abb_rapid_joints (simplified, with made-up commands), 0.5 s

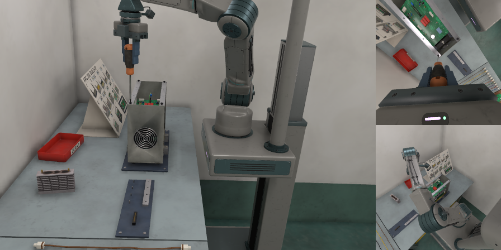R joints 98 -42 72 98 41 96 101, 451 108 403, 0 0 -100, -80 61 0, 31. Torso joints 505. Base. Camera 320 1250 639, -6 -92 -38, -100 4 6
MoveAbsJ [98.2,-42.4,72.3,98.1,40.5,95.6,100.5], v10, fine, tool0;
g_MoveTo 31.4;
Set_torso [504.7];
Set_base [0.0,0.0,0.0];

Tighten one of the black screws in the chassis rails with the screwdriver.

MoveAbsJ [98.4,-41.6,72.6,96.5,39.3,96.7,99.7], v20, fine, tool0;
g_MoveTo 22.0;
Set_base [0.1,0.0,0.0];
